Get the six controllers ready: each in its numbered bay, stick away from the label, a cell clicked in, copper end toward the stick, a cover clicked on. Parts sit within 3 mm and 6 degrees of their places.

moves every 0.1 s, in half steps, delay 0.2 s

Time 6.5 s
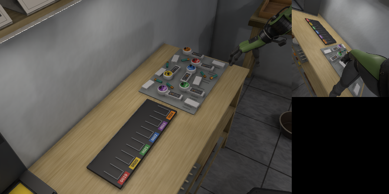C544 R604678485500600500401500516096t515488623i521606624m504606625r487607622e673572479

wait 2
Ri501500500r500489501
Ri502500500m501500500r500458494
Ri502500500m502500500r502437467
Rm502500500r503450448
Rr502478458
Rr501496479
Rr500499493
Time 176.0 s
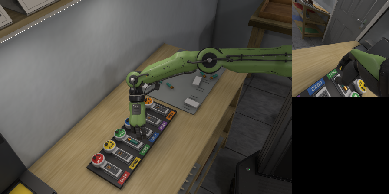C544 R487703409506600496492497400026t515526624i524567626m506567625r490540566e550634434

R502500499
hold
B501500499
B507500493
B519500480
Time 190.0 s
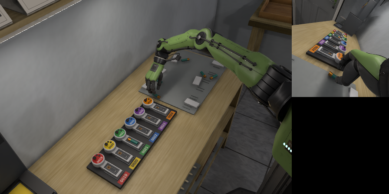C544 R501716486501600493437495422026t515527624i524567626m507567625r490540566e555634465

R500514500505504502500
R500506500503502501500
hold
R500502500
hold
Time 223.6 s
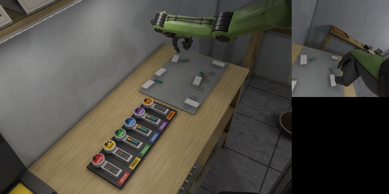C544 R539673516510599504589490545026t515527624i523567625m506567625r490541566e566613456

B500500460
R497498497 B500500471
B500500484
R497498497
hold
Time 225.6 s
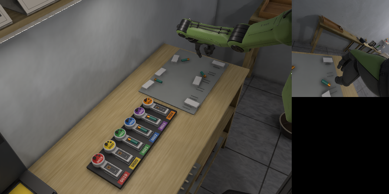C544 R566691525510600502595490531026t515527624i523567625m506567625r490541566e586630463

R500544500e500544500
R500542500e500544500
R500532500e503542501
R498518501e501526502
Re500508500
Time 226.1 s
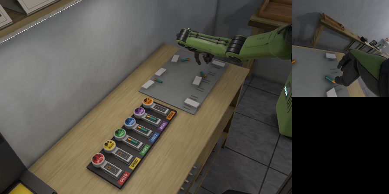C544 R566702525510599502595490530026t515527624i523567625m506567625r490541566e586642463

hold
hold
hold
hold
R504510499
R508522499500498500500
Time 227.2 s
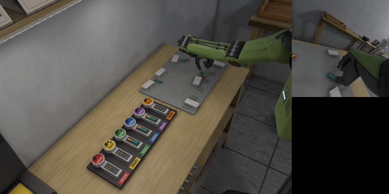C544 R568713525509600502594491532026t515527624i523567625m506567625r490541566e586647461

R500524500499496504500
R500512500
R500506500
hold
hold
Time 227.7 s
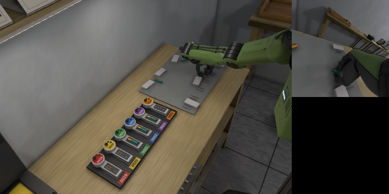C544 R568723525505600501593495537026t515527624i523567625m506567625r490541566e584648460

Rt501504501i500497501m500495500
hold
R501504497t501505500i500496500m500495500
Rt501507500i500494500m500495500
Ri500494500m500495500
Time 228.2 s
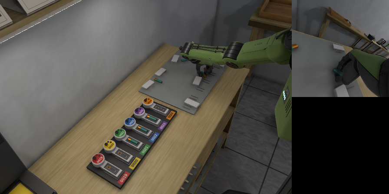C544 R568722526504600501593496537021t514528625i523565626m506563625r490541566e583648460

Rt501507500i500494500m500495500
Rt501509499i500494500m500495500
Rt501508499i500494500m500494500
Rt502509498i500497499m500498499
Rt502515495i499496497m500496497r500500498
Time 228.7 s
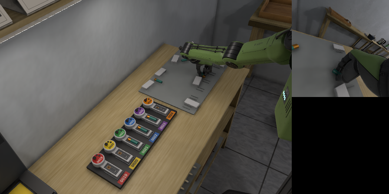C544 R567722525504600501593496537011t514531626i524557626m506557626r490541566e583647460

Rt503522493i498494497m500494496r500500497
Ri498493497
R508500499t503521493m499493497r500500497
R506492500t503521493r500500497
R503472501501502496500i499492497m499492496
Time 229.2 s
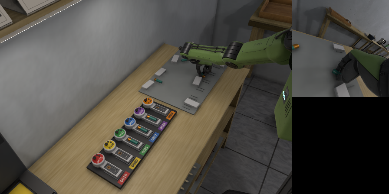C544 R567722525504600501593496537009t514532625i523556625m507556625r490541563e583647460

R498448501502502493500r500500497
R501430508505498492500
R507418525508494493500
R526434552512484493500r500501498
R550470580518472496500
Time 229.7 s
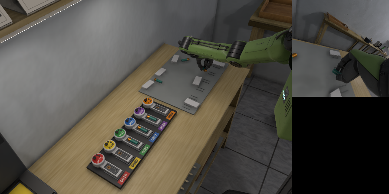C544 R568711527509599504592490537008t514533625i524557625m506557626r490541559e587647462

R567496595522460496500
R569500601524452496500r500501499
R560496593523446494500
R551492581520444491500
R542490568516442490500
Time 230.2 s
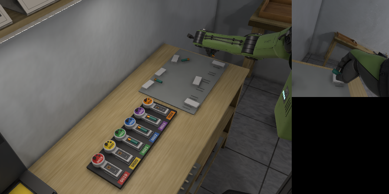C544 R582704551509596525575477562008t514533625i524557625m506557626r490542557e603644467

R531490557513442489500
R524490542509442488500
R517490530505442485500
R509490520503440486500
R503490509501440485500
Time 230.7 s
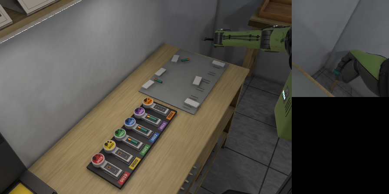C544 R591701568502592539530462587008t514533625i524557625m506557626r490543556e620638470

R501494497498442484500
R500498489495444485500
R499500479493444486500
R499502468490444484500
R500506460488444485500
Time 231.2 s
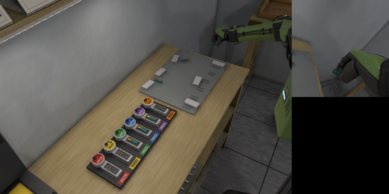C544 R592700568494593537475463589008t514533625i524557625m506557626r490543556e630628473

R503508450486444486500
R507508442482444485500
R510506435480444486500
R514508427478446487500
R519506423476448486500
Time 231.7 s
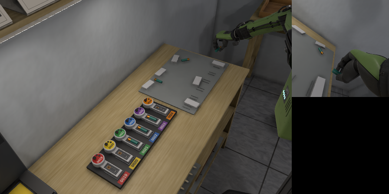C544 R592702556492597524432478570008t514533625i524557625m506557626r490543556e635618475

R521502424474452488500
R521500430475460490500
R519498446480470492500
R512498464487480494500
R508498480492490496500
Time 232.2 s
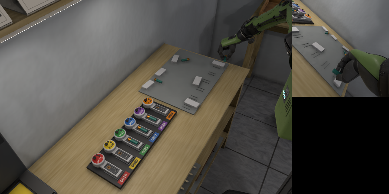C544 R598704535499600498405499531008t514533625i524557625m506557626r490543556e635610477

hold
hold
hold
B500500501
B499500507
B498500515
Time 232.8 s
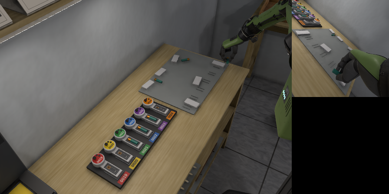C544 R599703531501600494403503525008t514533625i524557625m506557626r490543556e634608477

B497500524
R497498499 B496500532
B495500539
R497498499 B494500546
B493500552
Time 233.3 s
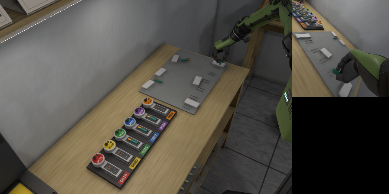C544 R589703529502600494402503519008t514533625i524557625m506557626r490543556e627608478

R497500499 B492500558
B492500564
B491499569
R499498498 B491499573
R499498498 B490499576
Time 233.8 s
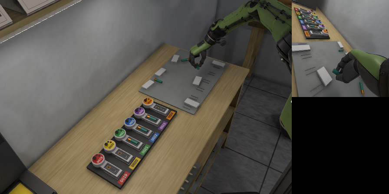C544 R553703518503600494400503496008t514533625i524557625m506557626r490543556e605608478

B490499580
B489499582
B489499583
B489499583
Rt504519494i498491497m500490495 B490499583
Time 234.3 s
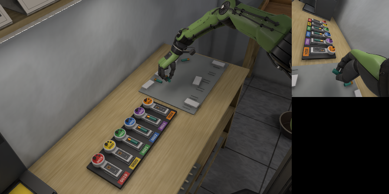C544 R513703493505600495406503466008t514533625i524557625m506557626r490543556e574608470

B490499582
B490499580
B490499578
B490499574
B491499570
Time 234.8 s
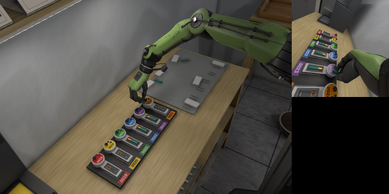C544 R480703455506600497421503439008t515533625i524557626m507556625r490543556e546608452

B492499565
B492499560
B493499554
B494499548
R501500502 B495499541
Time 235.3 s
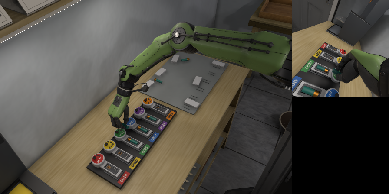C544 R465703421507600499437503423008t515533625i524557626m507556625r490543556e528608431

R501500502 B495499534
B497500526
B498500518
R501500502 B499500511
hold
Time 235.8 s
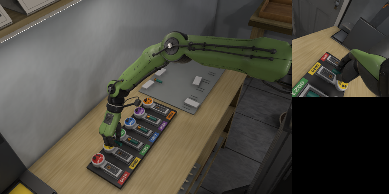C544 R459703398506600499449503414008t515533625i524557626m507556625r490543556e520608417

hold
hold
R508506497499500498500
R517514494
R527530492502500499500
R533542490501500504500
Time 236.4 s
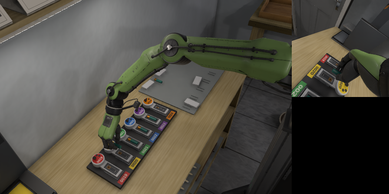C544 R459704395507600499450503413008t515533625i524557626m507556625r490543556e519608415

R523542494500502511500
R509536497499502515500
R502526499501500515500
R502516499501500508500
R500508500499500504500
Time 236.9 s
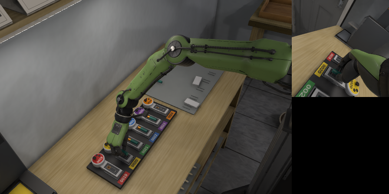C544 R465713394500600500449500414008t515533625i524557626m507556625r490543556e524613419

R500504500
hold
R500500500500500500500
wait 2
Rt501510498i499495499m499495498
Rt499500500i500499500m500499500
Rt500499500i500502500m500502500
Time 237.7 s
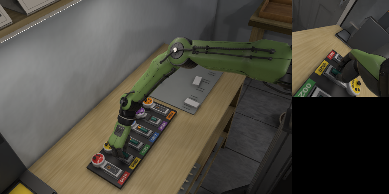C544 R465716394496600500449498414008t515533625i524557626m507556625r490543556e525615420

Rt500498500i500503500m500503500
Rt500497499i500504499m500504499
Rt500496499i500505500m500506500r500499502
Rt501498499m500504500r500499505
Rt501501500m499502500r500499505
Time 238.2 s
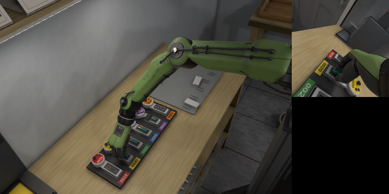C544 R465716394496600500449498414015t514530625i524560626m507559625r490543556e525615420

Ri499501500r500499506
Rt500502500r500499505
R501494502499498498500
R502482506499496492500
R504478511498496488500r500500501
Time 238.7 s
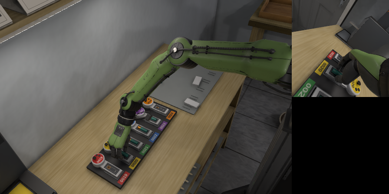C544 R465716394496600500449498414019t515530625i524564626m506563625r490541564e525615420

R509486520498496490500
R509498520
R506506511501500502500
R505512502
R506514500501502502500
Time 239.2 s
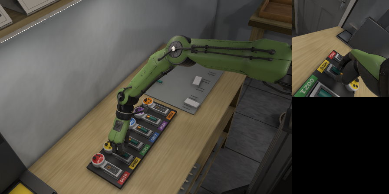C544 R466713397503600499452500412018t515530625i523564626m506563625r490540566e524613420

R508514499501502502500m500501501
R510514498i501500500
Ri501500500
R511510500m500502501
R506506500
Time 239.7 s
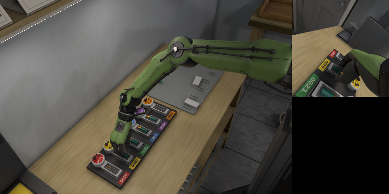C544 R467715397500600499451499413018t515530625i523563625m506562625r490540566e525615421

R501496502501498496500
R497486503500496494500i502501501m501503502
R496476501497496492500i501500500
R497478499497496492500i499500500m500500499
R502488499i499500500
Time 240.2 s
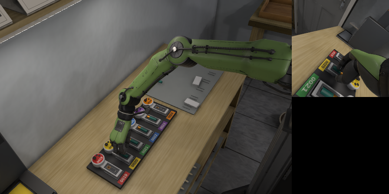C544 R467714398502600498452499412019t515530625i524564625m506564626r490540566e525614420

hold
hold
hold
R498486501499496496500t500496500i500504500m500504501
R492474496498496494500
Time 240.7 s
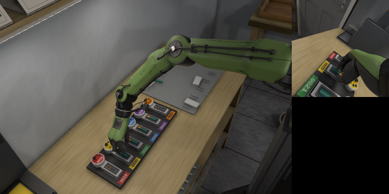C544 R467711398506600497454500411019t515530625i524564626m506564625r490540566e523612419

R463470481497504503500i500503500m500503500
R435474466495516515500
R413486455494532525500
R408498451495544532500
R411500454493548532500
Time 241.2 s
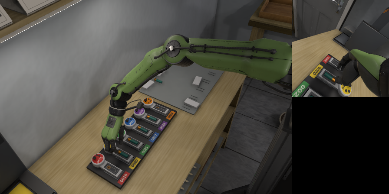C544 R459705394502600494451496413026t515526625i524567626m506567625r490540566e521611417

R418496457494550530500
R429494462493554526500
R438494465493554522500
R450494467492554518500
R460494468490556514500
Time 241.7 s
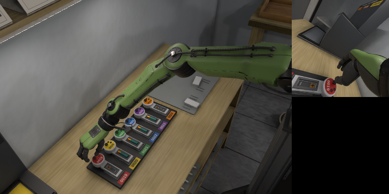C544 R435703382474596494422475443026t515526625i524567626m506568625r490540566e522620415

R473496467491556510500
R485498465491556505500
R500500464490554502500
R512500462490552495500
R527502456490552491500
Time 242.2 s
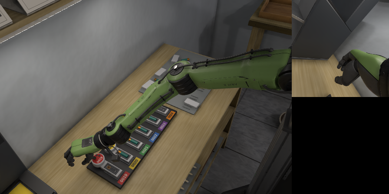C544 R426702374463593504408463491026t515526625i524567626m506568625r490540566e524633407

R539506450491550486500
R553506442492548484500
R562504437491544482500
R561500439493538481500
R554498449496530482500
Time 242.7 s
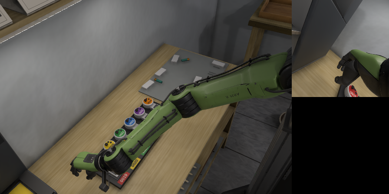C544 R435704362475596510412473538026t515526625i524567626m506568625r490540566e525645393

R539496462497520486500
R525496476499512492500
R513498489
R503500497499502498500
hold
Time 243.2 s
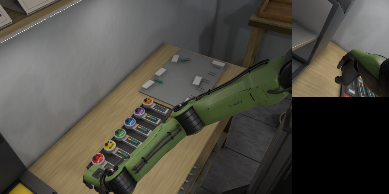C544 R448703350491599510421487560026t515526625i524567626m506568625r490540566e526650381

hold
hold
B495500499
B487500497
B477500493
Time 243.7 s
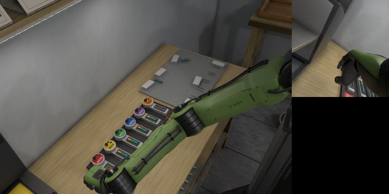C544 R448703349492599510422488561026t515526625i524567626m506568625r490540566e526651380

B468500490
B460501487
B453501485
B446501485
B440501484
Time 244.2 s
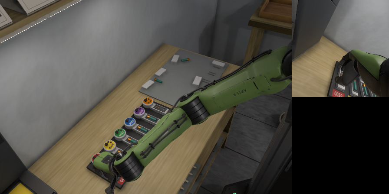C544 R453703362492599510423488562026t515526625i524567626m506568625r490540566e534651395

B436501482
B433501481
B431501480
B430501479
B431501480
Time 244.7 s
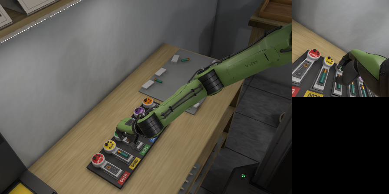C544 R472703406493599510427488568026t515526625i524567626m506568625r490540566e553651429

B433501480
B437501481
B441501483
B447501485
B454501487
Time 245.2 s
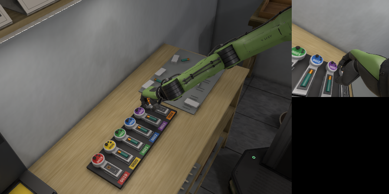C544 R495703449493599511433488573026t515526625i524567626m506568625r490540566e577651467

B462501489
B470501492
B479500495
B488500499
B496500497
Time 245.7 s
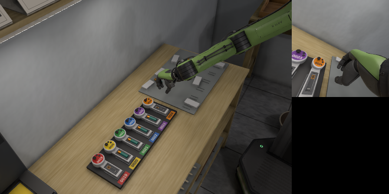C544 R511703475494599511436488576026t515526625i524567626m506568625r490540566e595651490

B500500487
B501500472
R501500504 B501500457
B500500445
B500500436
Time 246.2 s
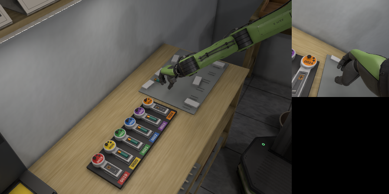C544 R515703485494599512440487579026t515526625i524567626m506568625r490540566e598651496

R501500502 B500500430
R500500500500500500500 B500500428
B500500428
B500500433
B500500441
